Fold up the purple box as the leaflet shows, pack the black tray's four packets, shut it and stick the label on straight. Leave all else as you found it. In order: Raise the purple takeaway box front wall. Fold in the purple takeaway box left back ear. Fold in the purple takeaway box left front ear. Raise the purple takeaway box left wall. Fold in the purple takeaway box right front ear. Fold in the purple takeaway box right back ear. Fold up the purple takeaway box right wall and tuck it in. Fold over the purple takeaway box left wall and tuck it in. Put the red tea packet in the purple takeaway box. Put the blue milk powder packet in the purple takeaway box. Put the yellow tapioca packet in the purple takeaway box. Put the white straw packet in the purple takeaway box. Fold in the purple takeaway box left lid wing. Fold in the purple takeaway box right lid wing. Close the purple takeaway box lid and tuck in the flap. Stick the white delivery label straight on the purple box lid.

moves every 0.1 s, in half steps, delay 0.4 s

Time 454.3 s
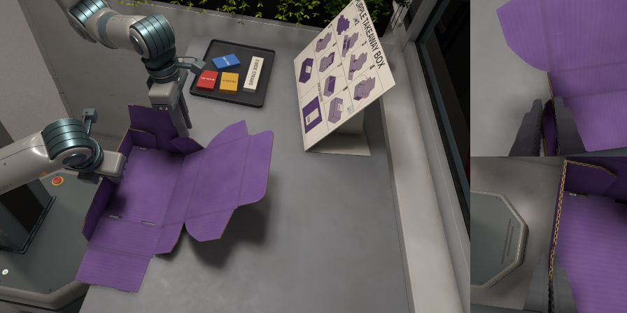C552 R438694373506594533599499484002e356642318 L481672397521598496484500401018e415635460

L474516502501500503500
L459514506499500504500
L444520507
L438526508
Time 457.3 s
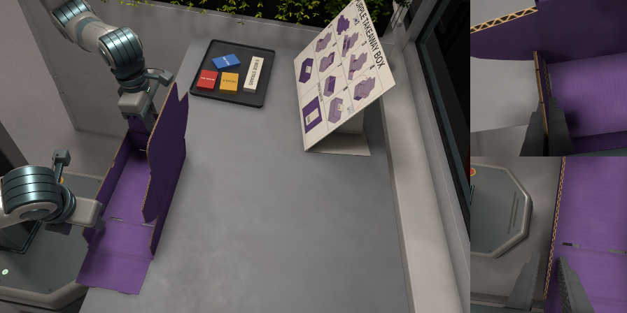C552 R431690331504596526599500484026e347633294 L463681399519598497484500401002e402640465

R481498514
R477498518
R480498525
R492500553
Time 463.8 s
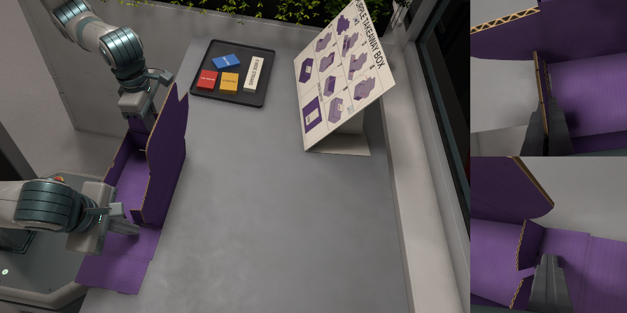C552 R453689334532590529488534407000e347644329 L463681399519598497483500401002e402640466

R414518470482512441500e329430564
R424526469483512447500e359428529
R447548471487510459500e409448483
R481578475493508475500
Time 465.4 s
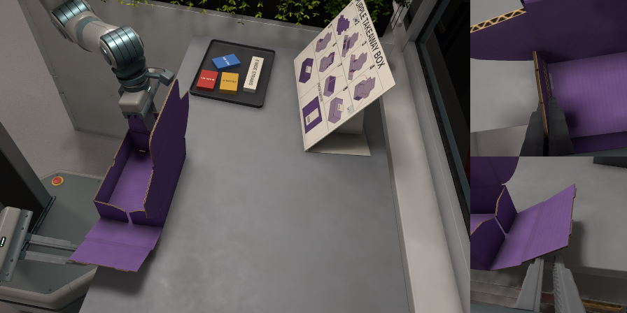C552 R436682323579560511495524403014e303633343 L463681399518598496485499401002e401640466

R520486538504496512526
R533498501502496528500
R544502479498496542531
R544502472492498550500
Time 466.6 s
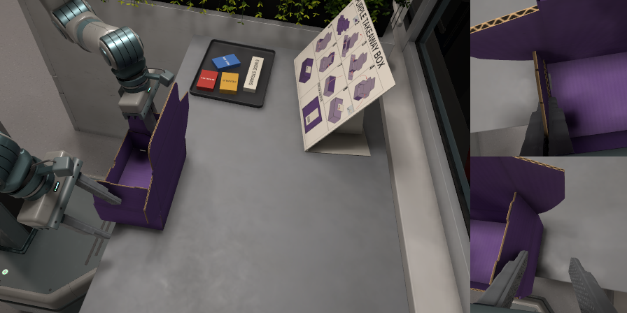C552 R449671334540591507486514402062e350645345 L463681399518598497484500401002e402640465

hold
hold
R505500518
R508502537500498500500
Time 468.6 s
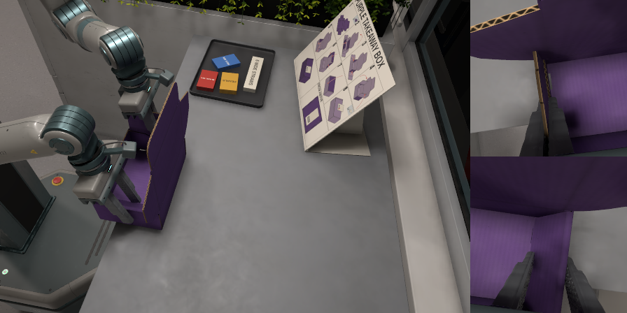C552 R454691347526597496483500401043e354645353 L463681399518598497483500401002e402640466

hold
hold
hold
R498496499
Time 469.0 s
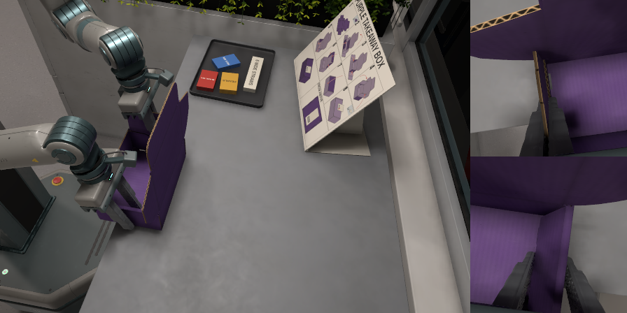C552 R453693347525597496483500401043e353645353 L463681399518598497483500401002e402640466

R499494494
R497492491500500500490
R497490486500500500487
R496490485
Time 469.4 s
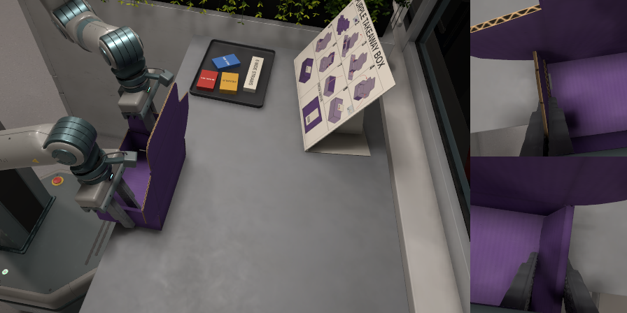C552 R453693347525597496483500401033e353645353 L463681399518598496483500401002e402640466

R497494491
hold
hold
R498498496497500501490
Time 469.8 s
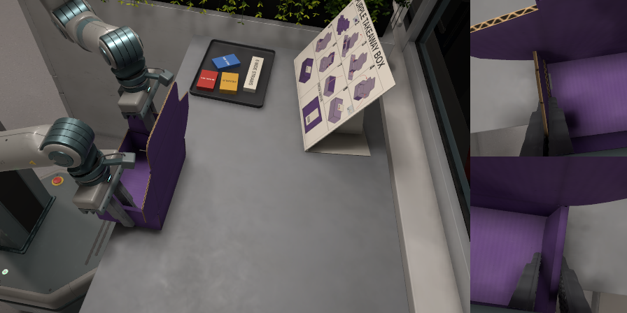C552 R453692345526597497483501401022e353645351 L463681399518598496483499401002e402640466

R498498496497500501490
R500498500498500499493
hold
hold
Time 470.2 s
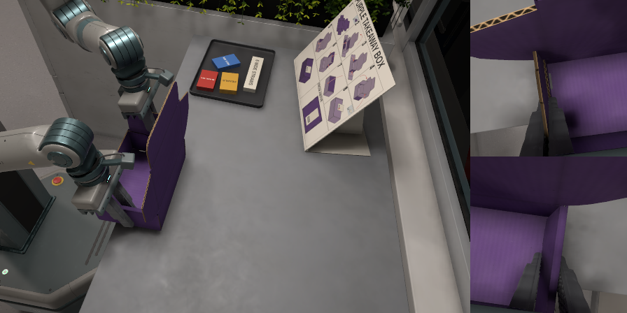C552 R453691344525597496483501401014e353645351 L463681399518598496483499401002e402640466

hold
R501504503
R499512504
R498518503
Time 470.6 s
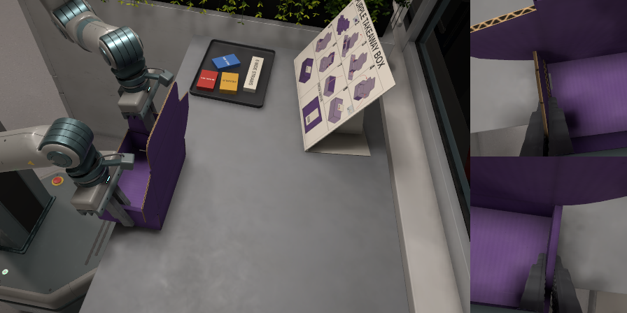C552 R453691344525597495483499401009e353645351 L463681399518598496483500401002e402640466

R498520503
R498526503
R498532503 L496510502501500503516
hold
hold
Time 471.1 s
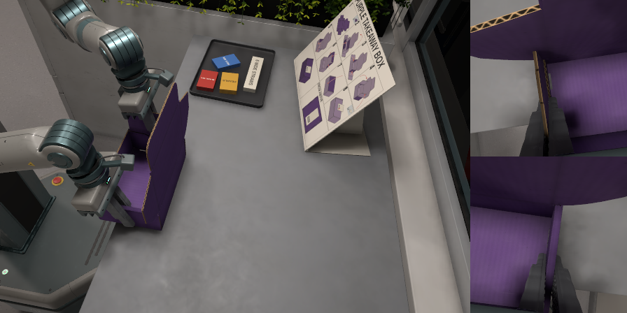C552 R453692344526596495483500401009e353645351 L463681399518598497483500401002e402640465

hold
L497502505501500498500
L498470513499500487500
L499432526498500474500
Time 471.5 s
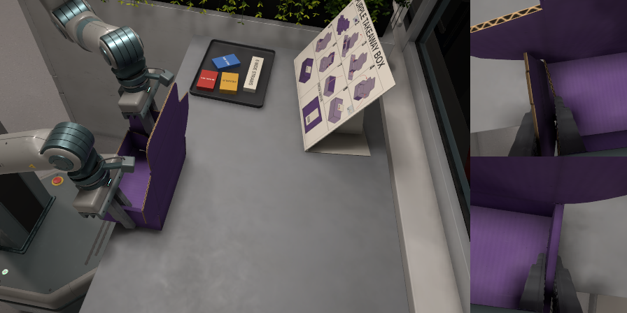C552 R453694344526596495484500401009e353645351 L463681399518598496483499401018e402640465

R496512502 L504408551497498466500
R496510502 L508412576497498466500e483492588
L514436600498500472500
L517458612498500479500
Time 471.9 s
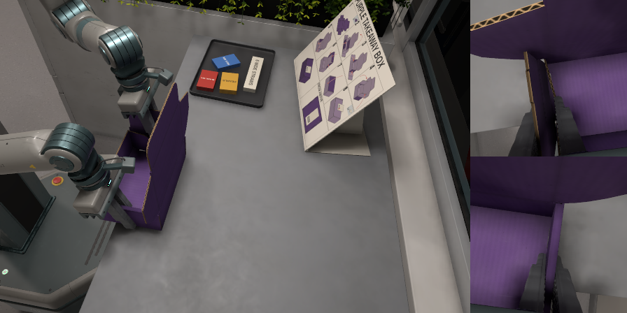C552 R453695344526596495483500401009e352645351 L463676401525597495483499401018e400641469

L517482619497500486500
L516498613500500490500
L511504578
L505500538
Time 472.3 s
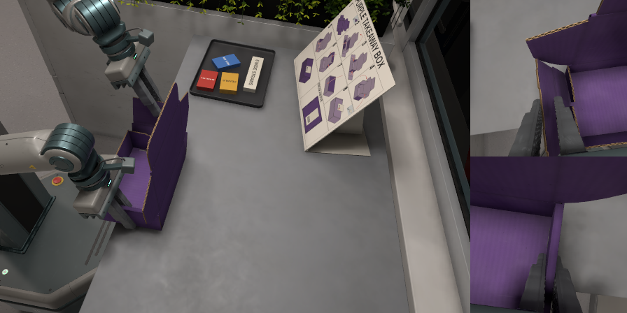C552 R453695344526596495483500401009e352645351 L465664417542590493484500401018e396639486

hold
hold
hold
L498500499
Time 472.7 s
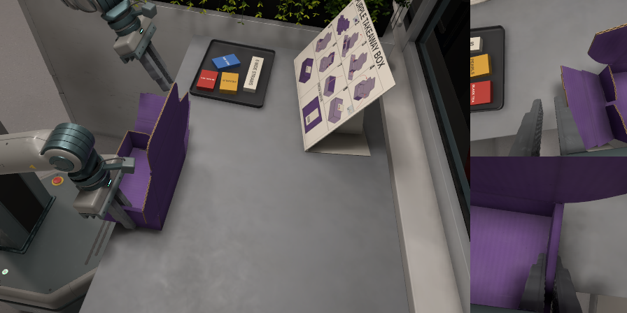C552 R453695344526596495483500401009e352645351 L468663432546588492483500401018e392635502

hold
L497500498498500499500
hold
L498500499
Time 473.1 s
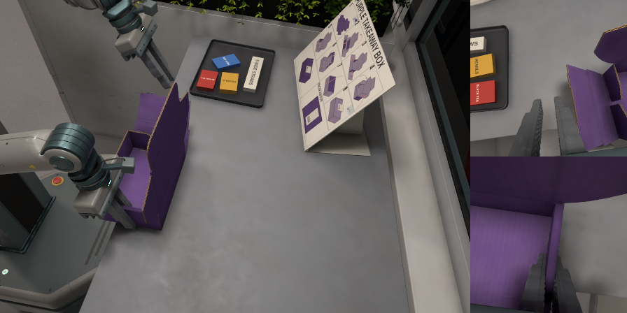C552 R453695344526596495483500401009e352645351 L468663432546588493484500401018e392635502

hold
hold
L499528504501500503521
L500556510501500506500
L500574514504502512500
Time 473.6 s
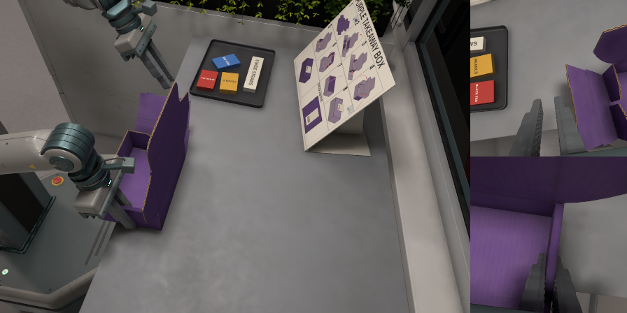C552 R453695344526596495483500401009e352645351 L468664432547588492484500401018e391635502

L500566510504502519522
L495526479500502522500e533504477
L491484443496500519500e547510450
L484462414495502514500
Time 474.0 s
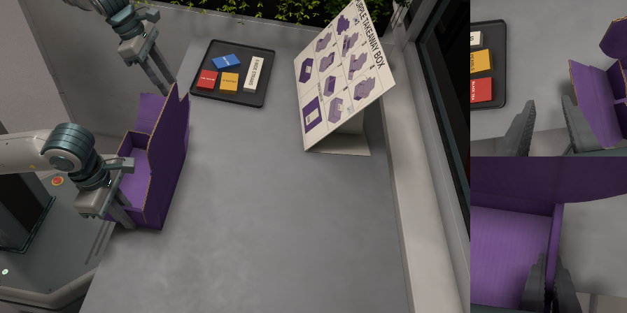C552 R453695344526596495483500401009e352645351 L468673434542591493483500401054e389635503

L484458404499500509500
R496510502 L482468400499502512500
L484482404498502513500
L490490434499500512500
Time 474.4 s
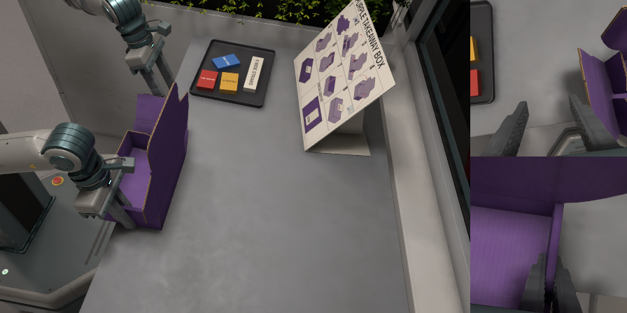C552 R453695344526596495483500401009e352645351 L467673426532594491483497402061e396636496

hold
L497498493
hold
hold
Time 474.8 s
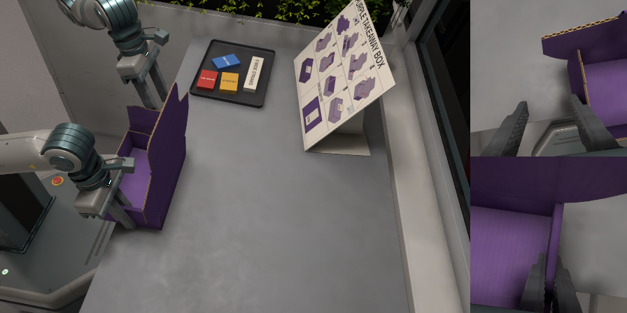C552 R453695344526596495483500401009e352645351 L464669409525596491483495402061e402638479

L495506482
L491514464
L490522452
L490526452
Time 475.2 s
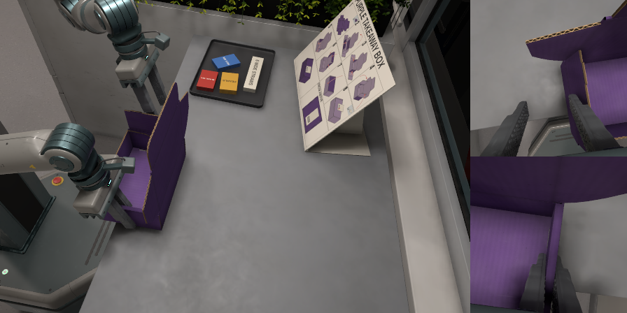C552 R453695344526596495483500401009e352645351 L464669409525597491483495402061e403639478

L490532452
L490536454498500499495
L491540460503500499500
L493542471508500498500
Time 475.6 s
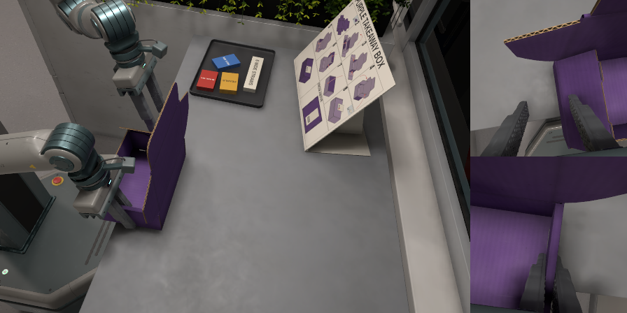C552 R453695344526596495483500401009e352645351 L463673402525597491483496402061e402639473

L494542477508500498500
L497546486506500499496
L499548497
L499550504500500500491
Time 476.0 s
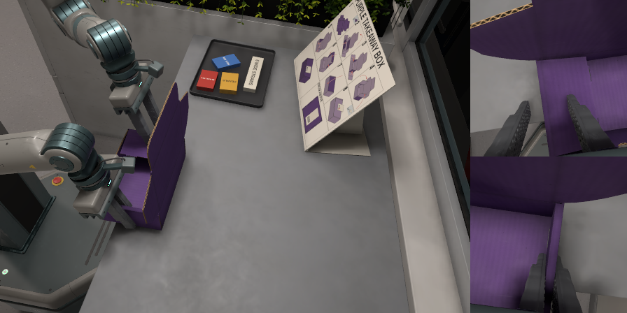C552 R453695344526596495483500401009e352645351 L461679395525597493483497401056e401640467

L500550510
L499548509e493502514
L500532507500500500490e498500513
hold
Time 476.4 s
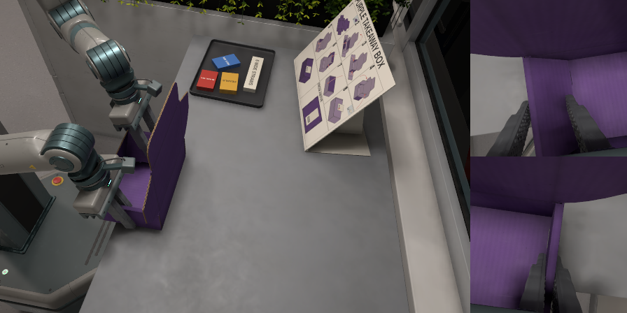C552 R453695344526596496483500401009e352645351 L461687394526597496483500401043e399641466

L498504499
hold
L499498502
L500494507
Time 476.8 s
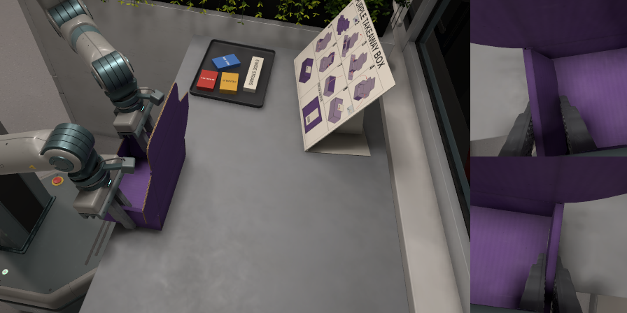C552 R453695344526596495483500401009e352645351 L461693395526597496484500401033e398641468

L502490511500500500490
L501488516500500500486
L503490514
hold
R497510501499500502500
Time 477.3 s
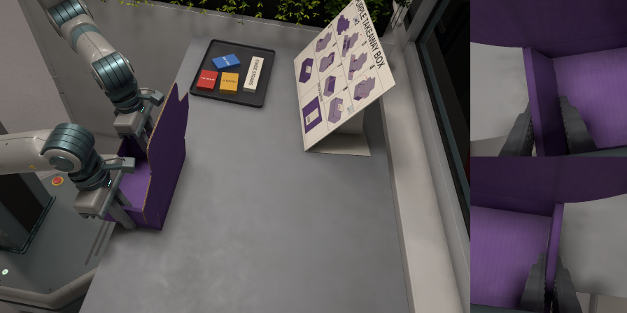C552 R453695344526596496483500401009e352645351 L461693395525597495483500401033e398641469

L499496504503500499490
L499496504501500498490
L498498499501500498495
hold
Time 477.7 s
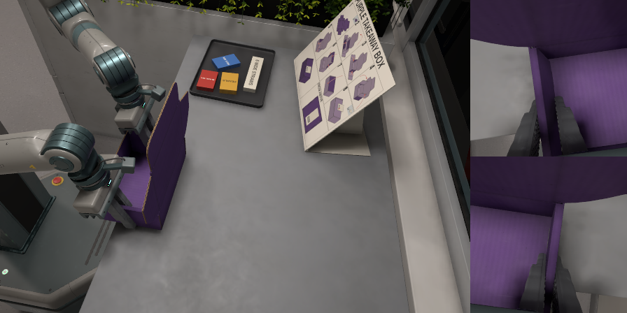C552 R453695344526596496483500401009e352645351 L462692397525597495483499401020e398641470

hold
hold
L499502494
L499510494
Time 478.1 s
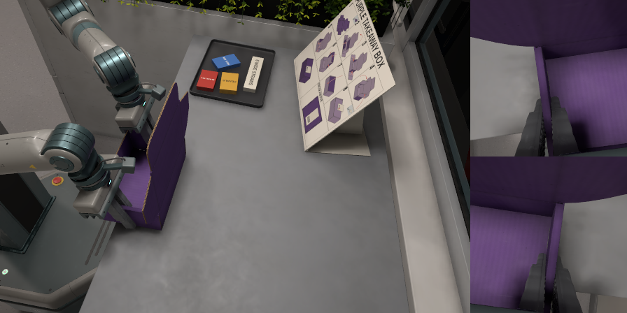C552 R453695344526596495483500401009e352645351 L462692398526597496484500401009e398641470

L499516494
L499522494
L499528494
L498530496
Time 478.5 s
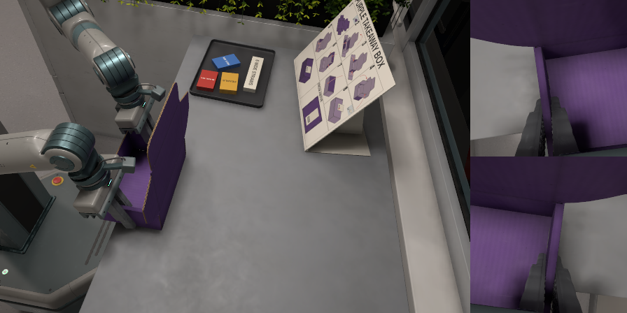C552 R453695344526596495483499401009e352645351 L462692398526597496484500401009e398641470

L498526496
hold
hold
R496502502 L496508495
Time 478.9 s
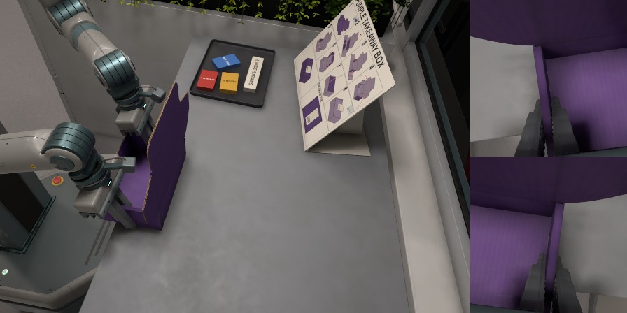C552 R453695344526596495483499401009e353645351 L462694398526596496484500401010e398641470

R501494506 L503500499
R530494523 L530498516
R562494543 L563498536
R584494558 L583498553
R590496563 L589498557
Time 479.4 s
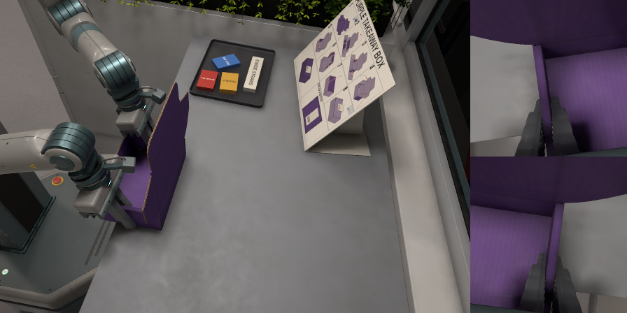C552 R454694344526596495483499401009e353645351 L462695398526596496484500401009e397641470

R592496564e595484514 L591498558
R592496564e597482501 L592498557
R592496561e600478486 L592498554
R592498561e600472489 L592498554
